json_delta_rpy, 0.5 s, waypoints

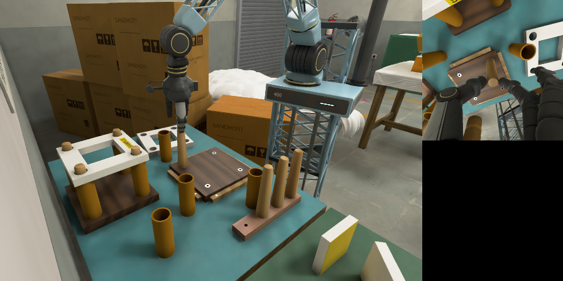R 612 -229 1093, -4 -5 -100, -64 -76 6, 24, tips 0 -24 175, 30 95 176, 0 23 178, -30 98 175. Base. Camera 1186 342 1453, -70 -53 -47, -60 80 0

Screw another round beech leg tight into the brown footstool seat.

{"arm": {"position": {"x": 8.8, "y": 76.9, "z": 37.9}, "rotation": {"roll": -0.1, "pitch": -0.3, "yaw": 35.3}, "grip": 0.26, "thumb": {"thumb_x": 0.0, "thumb_y": -7.0, "thumb_z": 0.0}, "index": {"index_x": 0.0, "index_y": 27.1, "index_z": -16.5}, "middle": {"middle_x": 0.0, "middle_y": 6.5, "middle_z": 0.5}, "ring": {"ring_x": 0.0, "ring_y": 24.4, "ring_z": -16.4}}, "base": {"forward": -0.1, "left": 0.0, "turn_left": 0.0}}
